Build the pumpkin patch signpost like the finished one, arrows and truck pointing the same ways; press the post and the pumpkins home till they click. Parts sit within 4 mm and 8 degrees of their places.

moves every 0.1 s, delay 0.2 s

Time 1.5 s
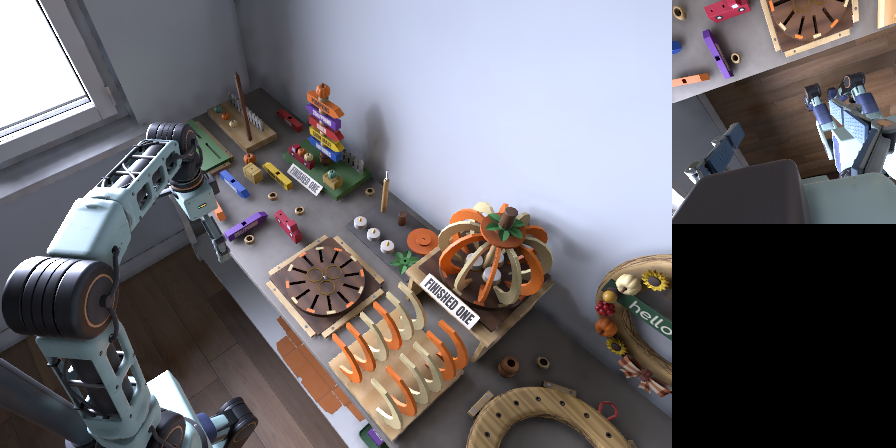C551 R425699404500600499561500420138e418612317

hold
R505500496500498500500
R513501490500495500495
R523502482500491500500
R531502476500487500486
R535502472500484500500
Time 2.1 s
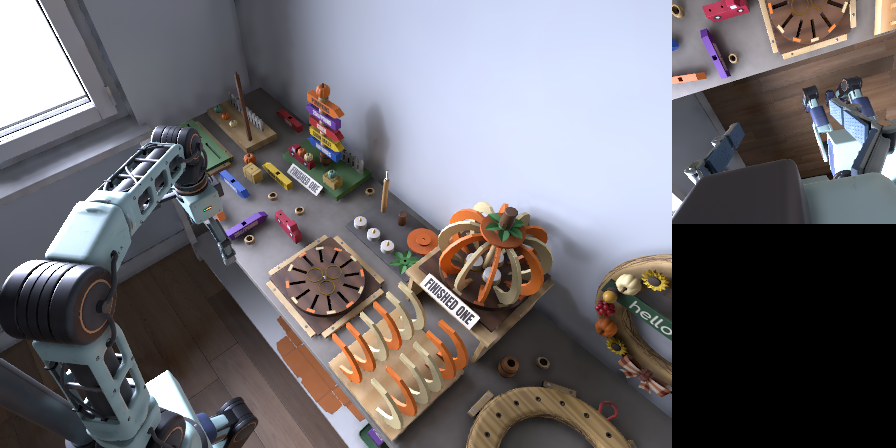C551 R429699401500600499565500424138e418611316

R539503469500483500477
R540503469500483500500
R540503469499483499469
R541503468499483499500
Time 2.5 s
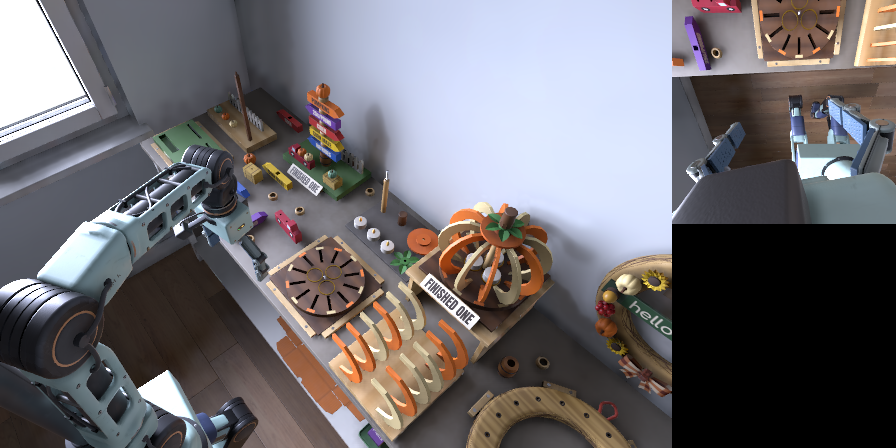C551 R445700389499600500581501442132e417610307

R541503468500483499483
R540502469500483499500
R540503469499482499487
R540503469499482499500
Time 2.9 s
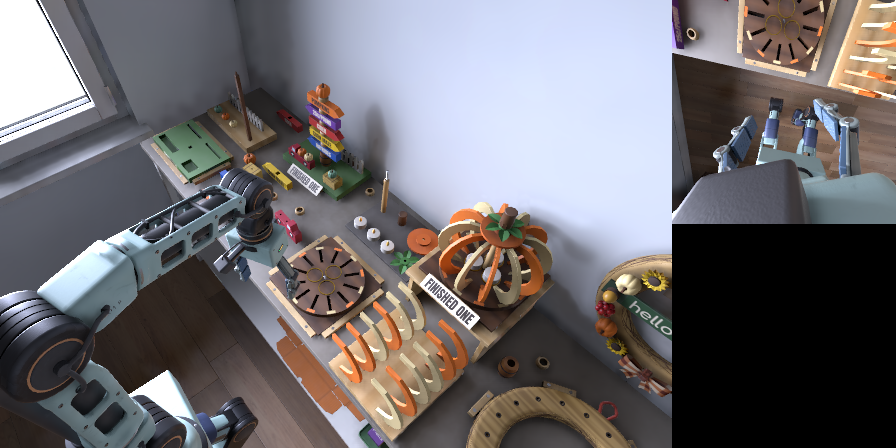C551 R463701374499600500593501465097e416610302

R539503470500483499486
R540502469500483499500
R541502468499483499487
R540503469499483499500
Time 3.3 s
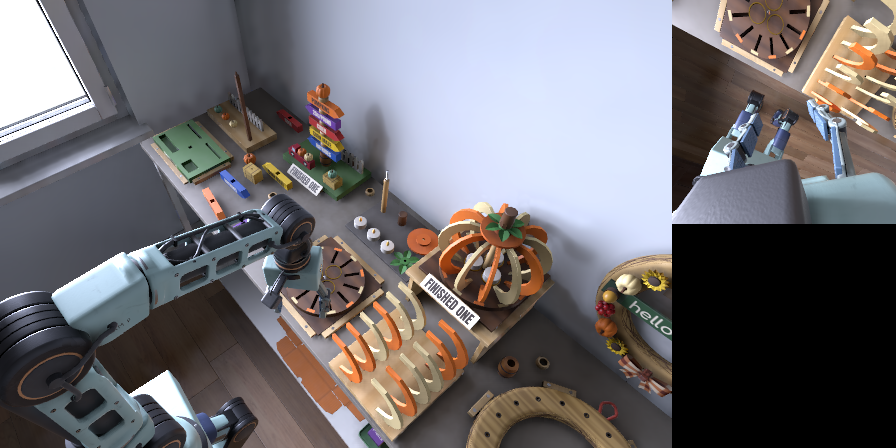C551 R481703361500600501600501491077e418610302

R540503469500483499487
R540503469500483499500
R541503468499482499486
R540503469499482499500
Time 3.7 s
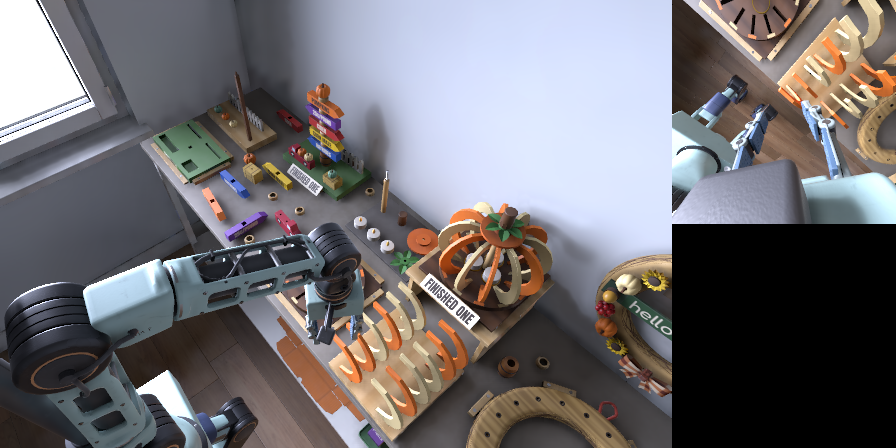C551 R499704347500600501599500516059e423610305

R539502470500483499488
R538502470500484499500
R535502473500485499494
R529502478500487499500
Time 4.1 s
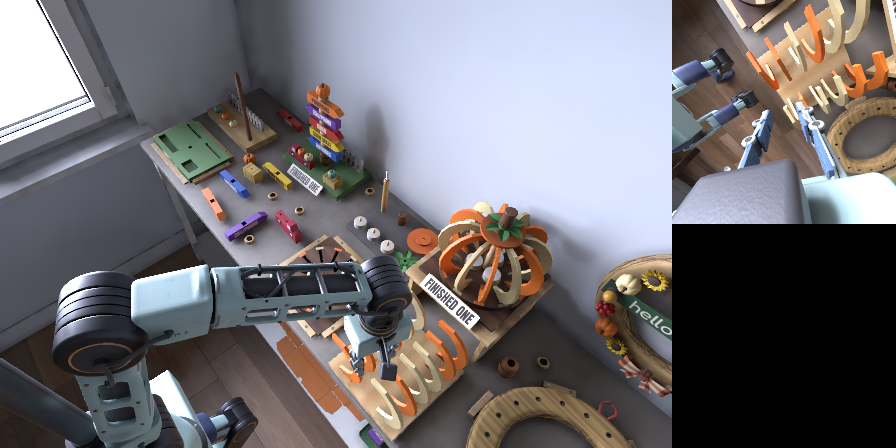C551 R516705333499600500591500542041e432612309

R521502484499491499500
R513501490499495499500
hold
hold
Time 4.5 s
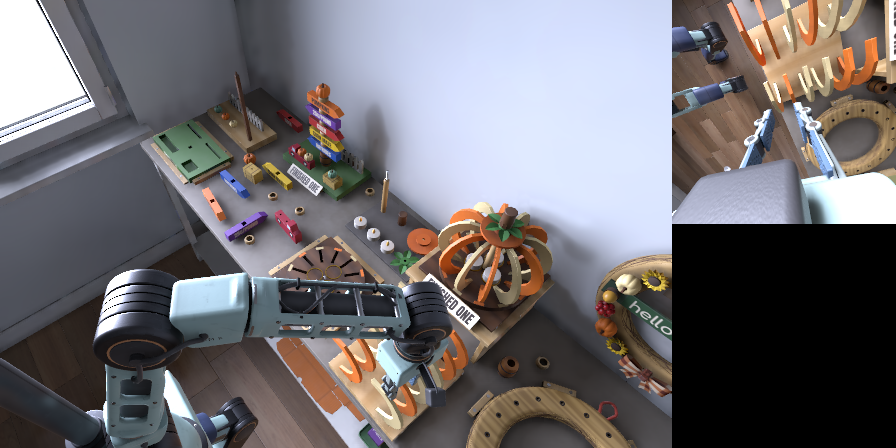C551 R528706324499600500583500556037e442615312

hold
hold
hold
B500502500
B500504500
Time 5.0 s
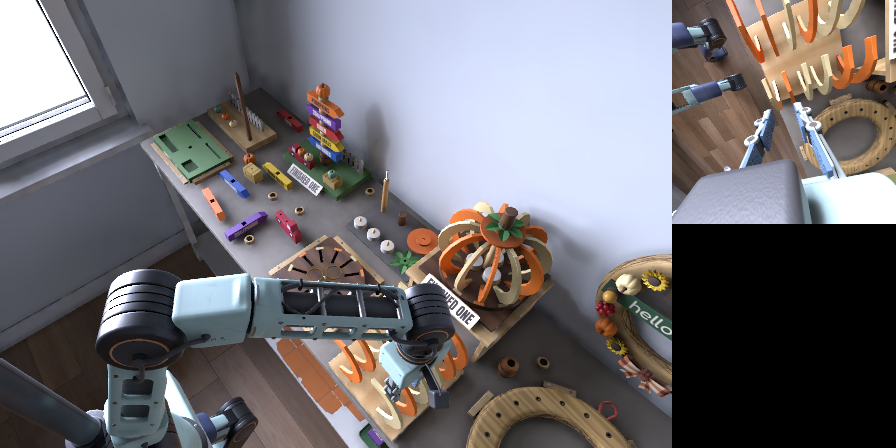C551 R528706324500600500582500557037e443615312

B501506500
B501508500
B501510501
B501512501
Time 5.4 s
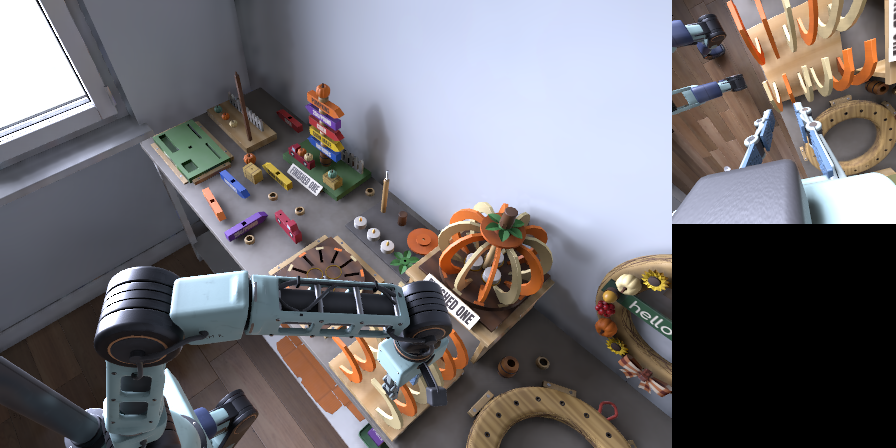C551 R527706325500600500582500557037e442615313

B501513500
B501515500
B501517501
B502519501
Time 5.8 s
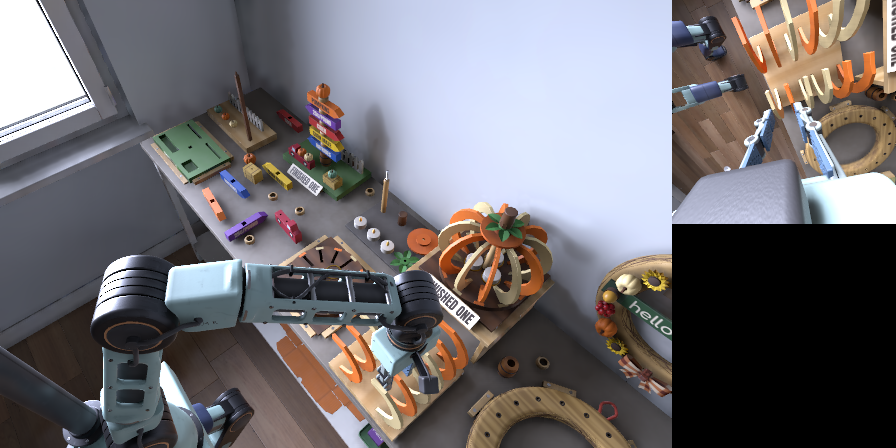C551 R525706330500600500582500557037e439615318

B502520501
B502522501
B502524501
B502526501
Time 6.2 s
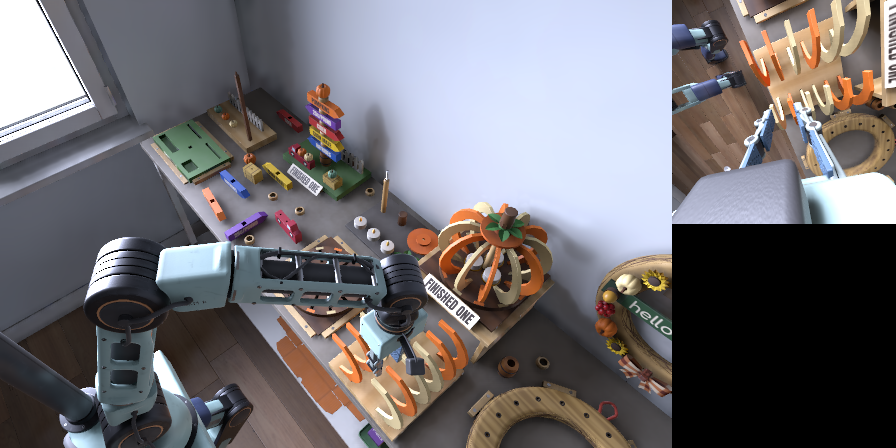C551 R520706337500600500582500557037e435615325

B502527501
B503528501
B503529501
B503531501
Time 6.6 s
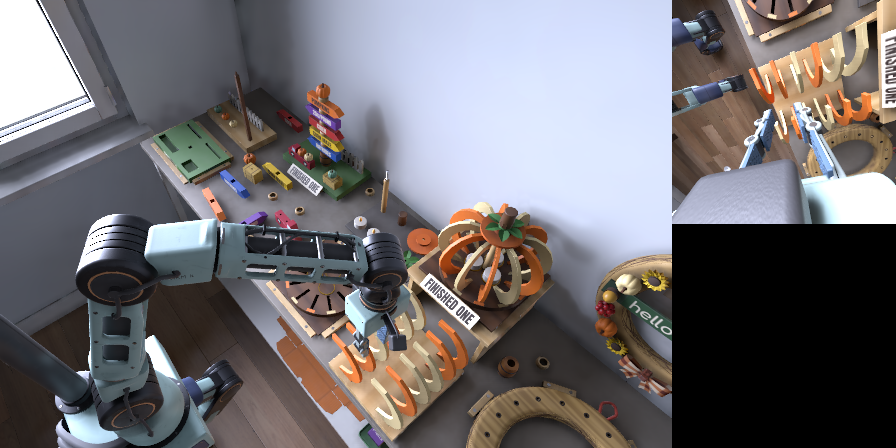C551 R514706347500600500582500557037e428615334

B503533501
B503533501
B503535501
B503536501
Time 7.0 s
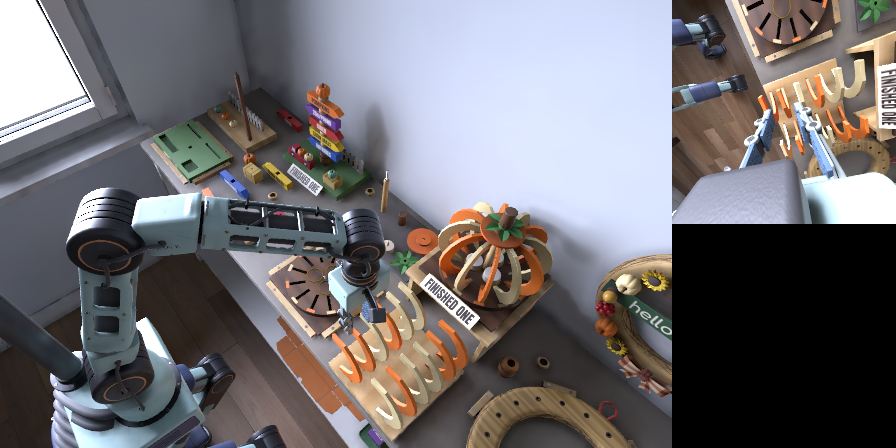C551 R507706359500600500582500558037e421615346

B503536502
B503537502
B503537501
B503538501
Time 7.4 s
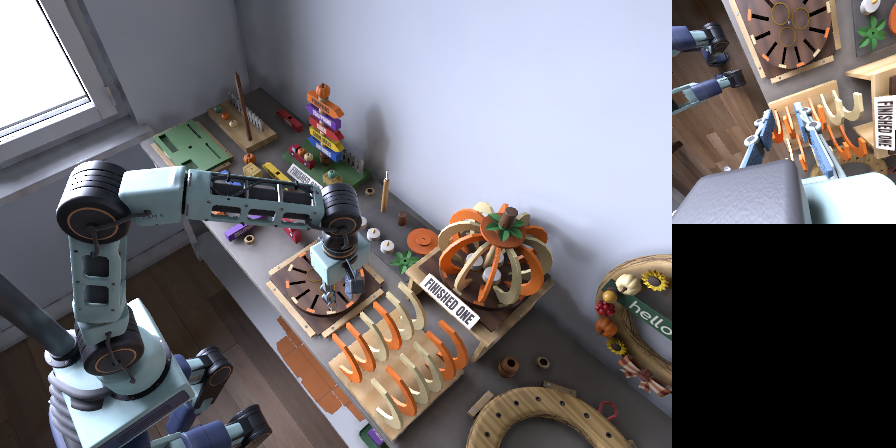C551 R498706372500600500581500558037e413615359

B503539501
B504539502
B504539502
B503540501
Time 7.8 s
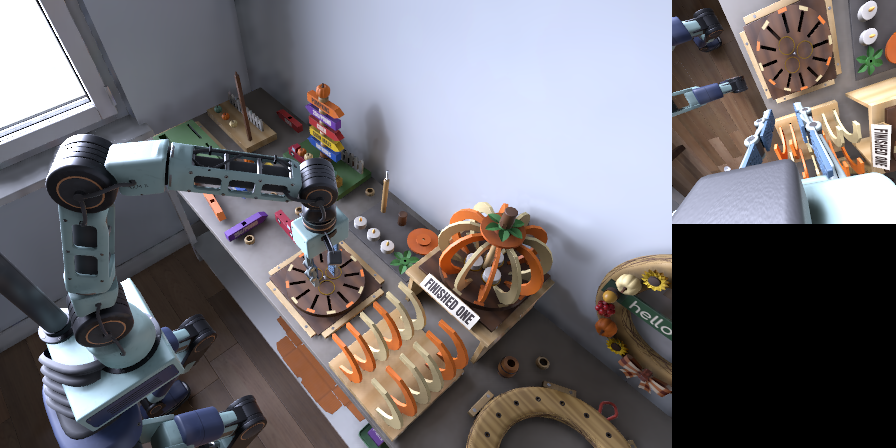C551 R488706387500600500581500558037e403615373

B503540501
B504540502
B504539502
B503540501
